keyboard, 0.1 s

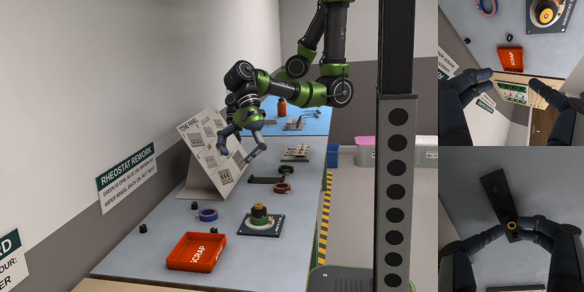R 25 557 1830, 0 100 0, 30 0 95, 19, tips 0 -19 130, 12 17 131, -12 18 130. L 16 342 1066, -41 87 -28, 83 23 -51, 56, tips 0 37 134, 12 -36 136, -12 -36 136. Base. Camera 572, -2 28 96, 100 9 0

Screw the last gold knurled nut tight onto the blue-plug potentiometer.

R> a1 f1 L> x1
